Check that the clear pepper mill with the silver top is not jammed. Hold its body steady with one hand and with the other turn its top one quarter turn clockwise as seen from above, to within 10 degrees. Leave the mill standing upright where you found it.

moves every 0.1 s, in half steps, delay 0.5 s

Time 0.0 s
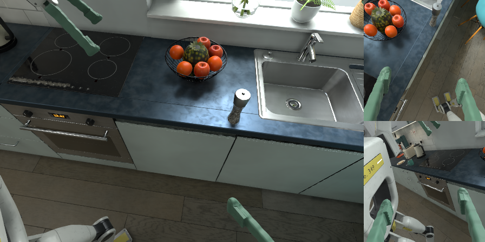C556 R507589259432532566573522565124e530587137 L445581372549587508516500401124e333516382

hold
R502506505500502500500 L498504506501500496500
R508514513501504498500 L496510516501502492500
R512524526503506499500 L494520530499504485500
R518534538503510499500 L491528542500504477500e447594536
R520540544503512499500 L490534545501504475500e445618540
R520536539503512497500 L494530540502504477500
R517534534501510496500 L498530535501504479500
R519532530501510498500 L499526533501504479500
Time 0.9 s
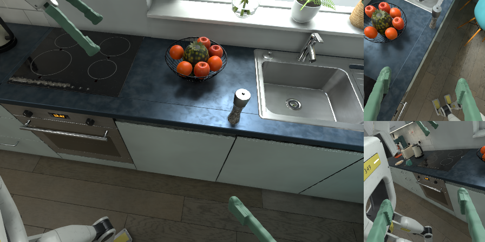C556 R509591261433532567574521563124e531587138 L445582374553584508515500401124e331520383

R519532530503510499500 L499528532500502481500
R516532531503510497500 L503530533499502480500
R516530533503510497500 L505530534499502480500e503640499
R517532534503510499500 L507530534499500480500e497622484
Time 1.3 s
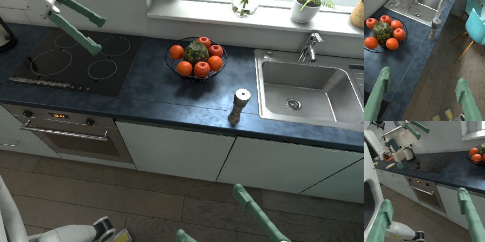C556 R513599270439532573579519558124e532592141 L443589383568573506511497401124e321544392

R522538538501512498500 L514540539497500478500e498628471
R524544545503514497500 L523548542495500473500
R526546552503514497500 L539552544493496472500
R529552555503516497500 L560560539491492473500
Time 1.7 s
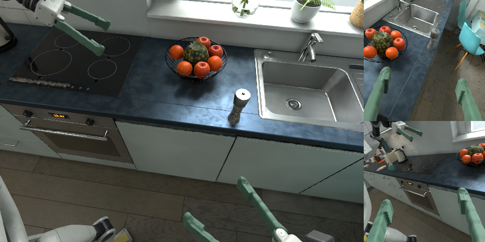C556 R517606277445531578583517552124e534596144 L443596390579561503508494400124e319579398

R532554558504518495500 L578558524490490480500
R532558558503518497500 L591550507490486488500e556554499
R533554557505518498500 L596540494491484497500e571538515
R531552556503518497500 L593532483493484502500e584526526
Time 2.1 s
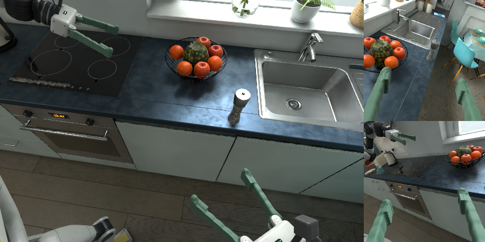C556 R522615286453530583588515545124e535603149 L447605399589545500506490401124e319608391

R528548553503516497500 L588524479494482506500e594520528
R525546549503514497500 L581520476493482508500e595506530
R525540547504516495500 L577514475495484509500e600498530
R523544547503516497500 L577516470496484511500
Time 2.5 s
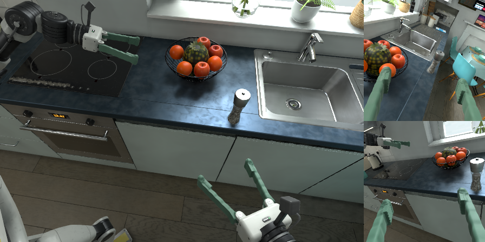C556 R528627299464529589593512534124e536612157 L465618403594535505512481403124e327626387

R525544547503514497500 L577512468498482512500
R528544551503514497500 L580512467497482514500
R527546554503516497500 L583516464496482516500
R525544554503516497500 L581514465498480516500
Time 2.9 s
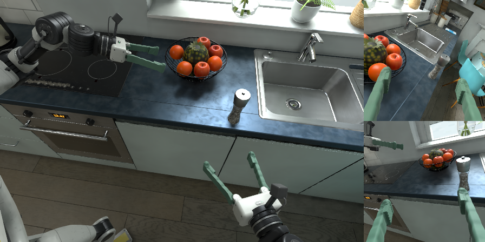C556 R534638311474527593597508524124e535621165 L484623399591540515525477406124e348630393

R521536542503514497500 L565508468499484515500e632448494
R516528531503510499500 L550504473500488513500e592422510
R511522529503510499500 L540506476500490511500e569400521
R513522530501510498500 L539506480498488510500e566390517
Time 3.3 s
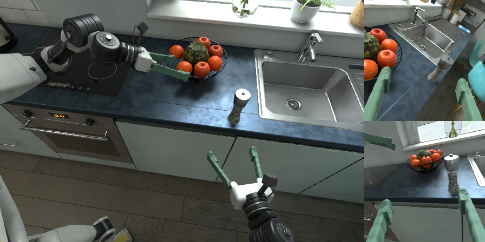C556 R540648322485525596599506514124e533630173 L502626392584548525539478411124e376630396

R513524530501508498500 L542510479498488510500e571386504
R516522531503508497500 L546510478500488513500e578386490
R516528531503510499500 L547512477500488513500e580396474
R516526533503510499500 L547510475500488513500e581408459
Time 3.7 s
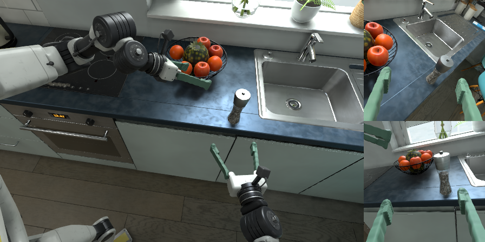C556 R545655331493523597600504506124e530637182 L516628385576556534551482416124e403618396

R517526542503512497500 L553512470499484515500e591410435
R518532551501514496500 L564518466498480516500e603418410
R521530552503514499500 L568516465501478515500e601434392
R520530550503512499500 L563522467502478513500e590456386
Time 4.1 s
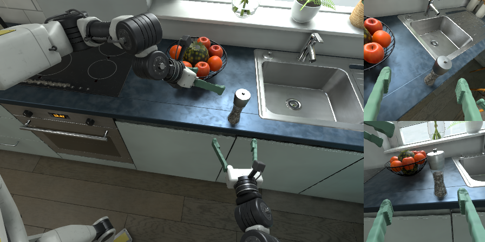C556 R548661338500521598600503500124e528641188 L526631380567562541560486421124e419594397

R515522546503512497500 L553520472502480511500e574470389
R509514535 L535518481502486507500e550486414
R504504523501506498500 L519510488501492504500e529494444
R502500511 L508506495499496502500
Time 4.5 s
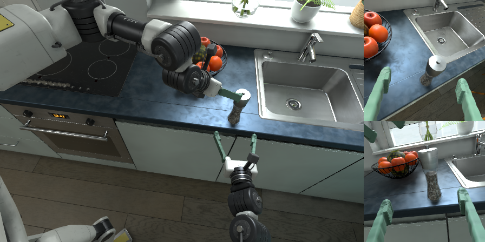C556 R551667348509519598600501491124e524646198 L539634374554568549572493431124e439574383

hold
hold
hold
R505504517 L507512509e504500495
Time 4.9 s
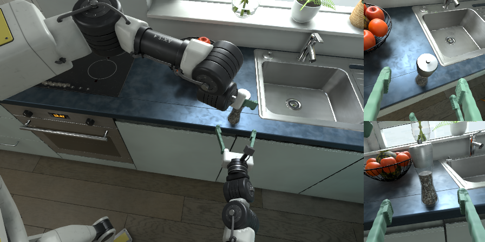C556 R555671358516517597599500484124e520649210 L550637369541571557581500442124e457567358

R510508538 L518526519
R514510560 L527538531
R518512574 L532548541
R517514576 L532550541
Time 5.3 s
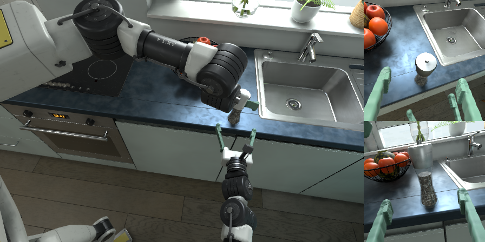C556 R555672358517517597599500483124e519649210 L550638369541571557581500442124e457567357

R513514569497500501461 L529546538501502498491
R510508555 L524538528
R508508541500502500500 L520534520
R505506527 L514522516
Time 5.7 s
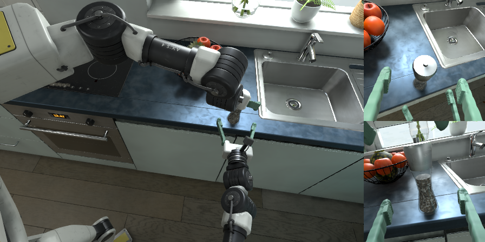C556 R557673368516517597599500483124e519647219 L554644374541571557582500442124e458569356

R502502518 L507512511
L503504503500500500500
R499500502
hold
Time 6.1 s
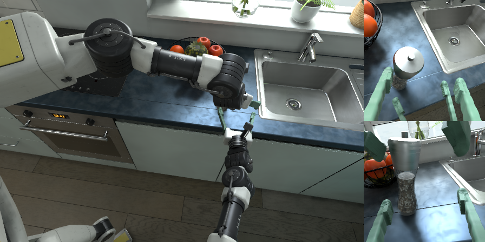C556 R560676382516517597599500484120e517641238 L560653382541571558581500442115e460577352

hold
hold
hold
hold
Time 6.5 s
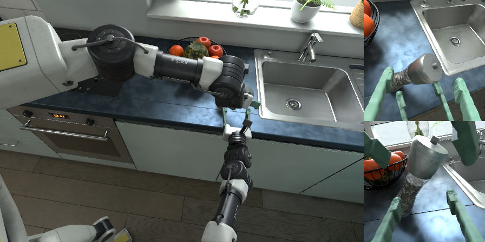C556 R560676385516517597599500483085e516638244 L562656384541571557581500442115e460579351

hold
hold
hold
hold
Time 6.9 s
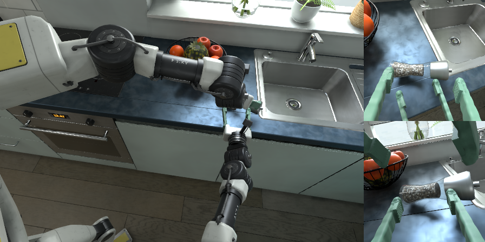C556 R561677385517517597599500483085e515638245 L562656384541571557581500442115e460579351

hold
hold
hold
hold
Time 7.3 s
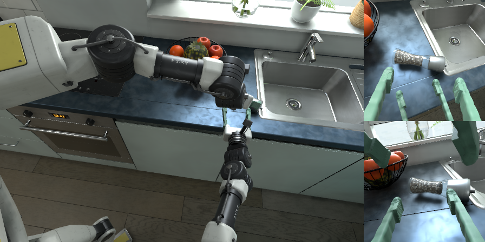C556 R561677385517517597599500483085e515638245 L562656384541571557581500442115e460579351

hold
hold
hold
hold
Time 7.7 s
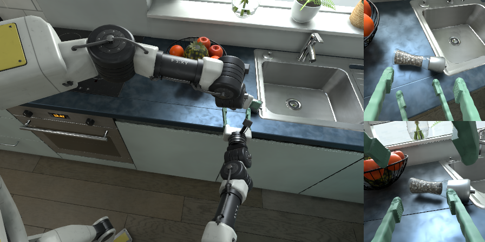C556 R561677385517517597599500483085e515638245 L562656384541571557581500442115e460579351

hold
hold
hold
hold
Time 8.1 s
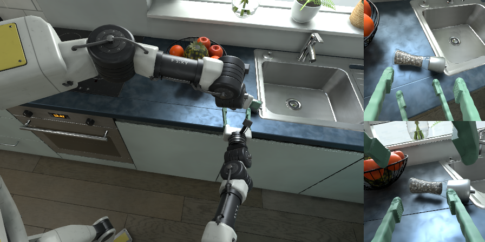C556 R561677385517517597599500483085e515638245 L562656384541571557581500442115e460579351

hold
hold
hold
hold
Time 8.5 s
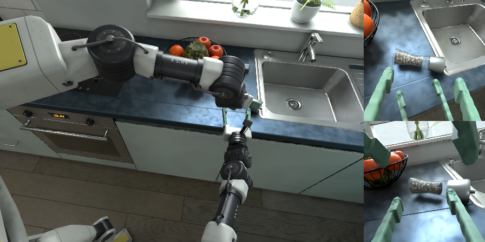C556 R561677385517517597599500483085e515638245 L562656384541571557581500442115e460579351

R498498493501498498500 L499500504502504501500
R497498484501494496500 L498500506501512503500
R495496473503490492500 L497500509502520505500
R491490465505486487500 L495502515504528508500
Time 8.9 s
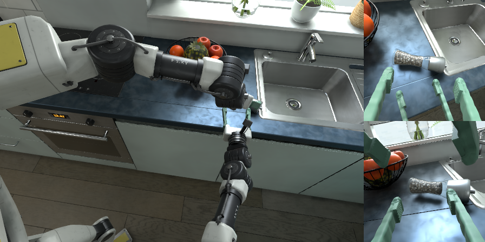C556 R561677385517517597599500483085e515638245 L562656384541571557581500442115e460579351

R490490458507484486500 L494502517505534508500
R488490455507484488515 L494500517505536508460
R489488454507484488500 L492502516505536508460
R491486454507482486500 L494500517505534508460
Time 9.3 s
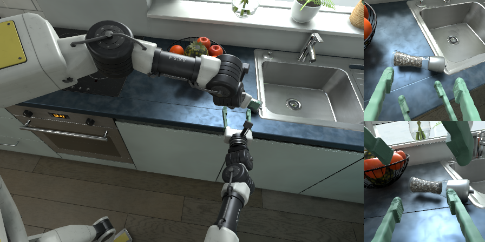C556 R560676383514516598599498486085e517639242 L561656384544571556577502437115e459579354

R490488456505482485500 L493500519503534510460
R490486456507482486500 L494502517503536510460
R490484456507482486500 L494500517505536508470
R490484456507482486500 L492502516505536508500
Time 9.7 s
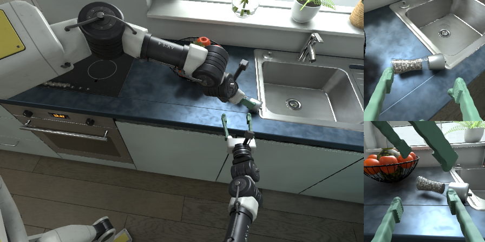C556 R558674373505511599599488497089e521640232 L560656388552572547559510420112e453575366

R490480456507484486500 L492502516505536508500
R488482455505484487500 L493500519505534508500
R488480457505482487500 L494500517504534508500
R490480458507482486500 L492502516503536510500
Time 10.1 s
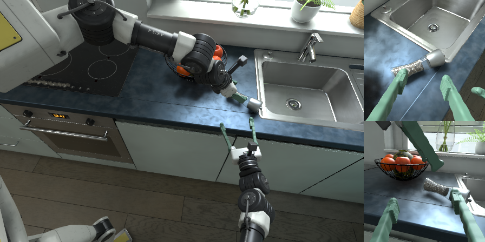C556 R556671363493506600597477509100e526639222 L559656392558574535534517408057e446571376

R491480465507484488500 L492502516505536510500
R494480470504486489500 L491500518505534508500
R493486478503490492500 L492500516505534508500
R497492486503494497500 L489502517505534508500
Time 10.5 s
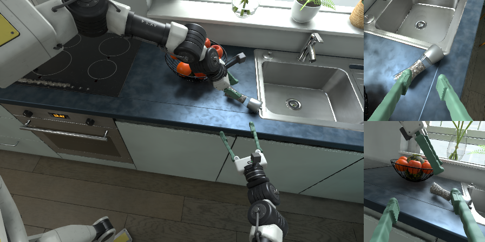C556 R554667353481504598592466519100e531636213 L557656396560577522507523403049e441569381

L492500516505536508500
L491502518505534508500e514514490
L493502514505530508500e516518485
L494502511504526508500e520518480
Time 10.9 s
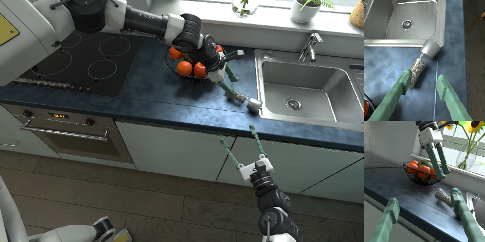C556 R552662346471502596586456527100e535632208 L555657399559580509479526406049e439567383

L495500509502518505500e516514485
L498500506501512503500
L499500502
hold
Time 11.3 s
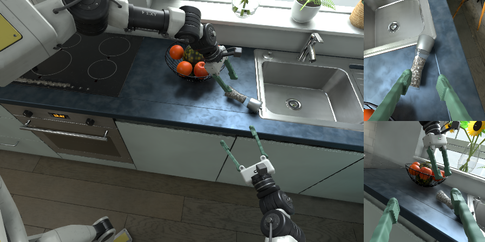C556 R551662345469501595585455528100e536631207 L553657403554584498453528416049e440569382

hold
hold
R500498500 L499498502
hold
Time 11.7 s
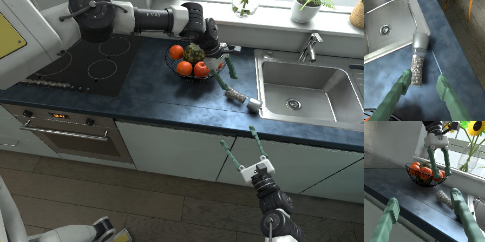C556 R551662345469501595585455528100e536631207 L552657405551586492442527423049e444572379

R500498500e511500493 L500498500e497498508
Re515508488 Le497500514
Re513516488 Le496500516
R502494501501500498500e513518488 L502492501e495498515
Re513520488 Le495500515
Re514524486 Le494504517
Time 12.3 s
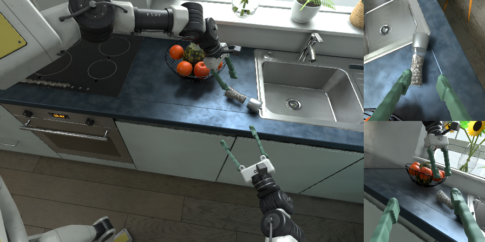C556 R551661345469501595585455528100e536631207 L552657405551586492442527423049e444572379

Re516526486 Le495506515
Re516528486 Le495508513
Re516530486 Le495510513
Re515530488 Le496512511
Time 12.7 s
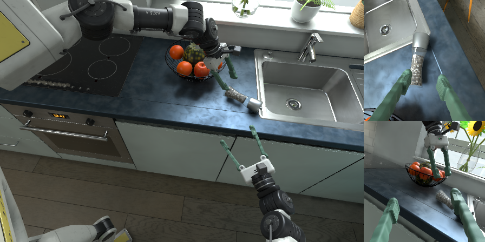C556 R551661345469501595585455528100e539634205 L552657405551586492442528423049e443572382

Re514530490 Le497512508
Re513528492 Le498512506
Re513528492 Le498514506
Re513528492 Le497516503
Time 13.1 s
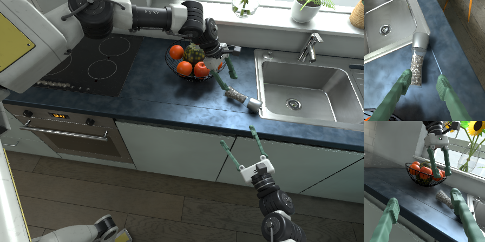C556 R551662345469502595585455528100e542640202 L552657405551586492442528423049e441573385

R498500499e511530493 Le499516504
Re510528495 Le499516502
Re510526495 L500500500e500516500
Re511526498 Le500516500
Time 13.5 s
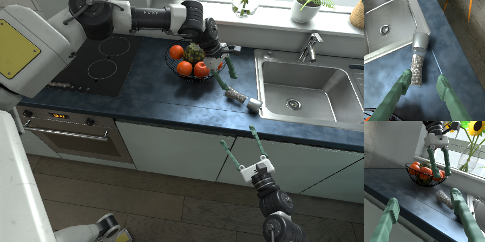C556 R551661345469502595585455528100e545646199 L552657405551586492442528423049e440576388

Re511526498 Le501516498
Re511526498 Le501516498
R500500500e511526500 L500502500e501516498
R500502500e511526500 Le501516498
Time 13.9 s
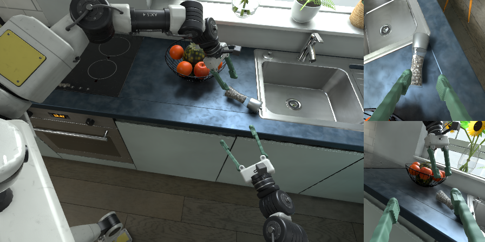C556 R551661345469501595585455528100e548653198 L552657405551586492442528423049e439580389

R500502500e511526500 Le501518496
Re509522499 Le501516496
Re506516500 Le501510496
Re504512501 L500500500e501508498
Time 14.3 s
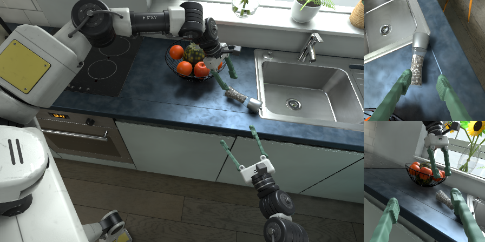C556 R551661345469502595585455528100e550658197 L552657405551586492442527423049e439583389

R500502500e504510501 Le503510499
R500504500e504508501 L500504500
Re502506501
hold
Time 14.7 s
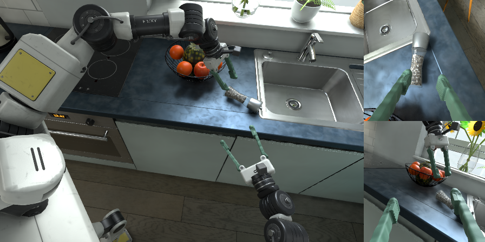C556 R551662345469501595585455528100e552664197 L552657405551586492442527423049e439587388

hold
hold
hold
L508514507
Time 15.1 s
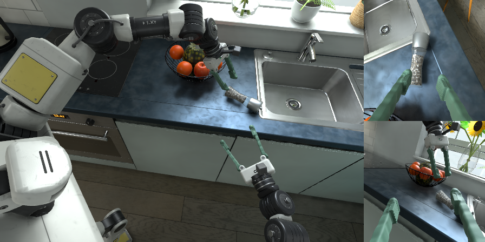C556 R551662345469502595585455528100e553666197 L552657405551586492442527423049e439589388

L517528512
L527546518
L535558521
L539562516
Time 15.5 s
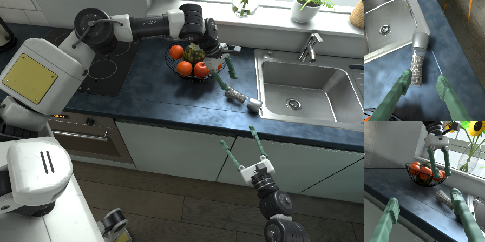C556 R551662345469501595585455528100e553666197 L552657405551586492442527423049e439589388

L536562511
L535558504
L532552501
L527544501
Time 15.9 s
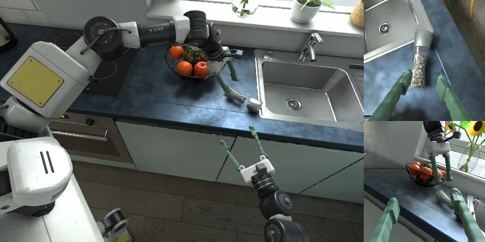C556 R551662345469501595585455528100e553666197 L557664408551586492442527423049e444594386

L523538500
L520530499
L516524497
L511514500
